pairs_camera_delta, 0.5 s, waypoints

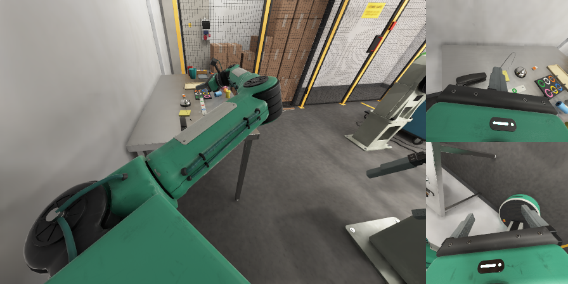R 414 115 319, -34 50 79, 69 71 -15, 110. L -79 -295 769, -86 8 50, 31 -70 64, 0. Camera 1295, 0 -77 -64

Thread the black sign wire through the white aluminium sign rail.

R: position x=+0 y=+0 z=+0 | L: position x=+13 y=+14 z=+27 rotation rx=+4.6 ry=+0.4 rz=-0.6
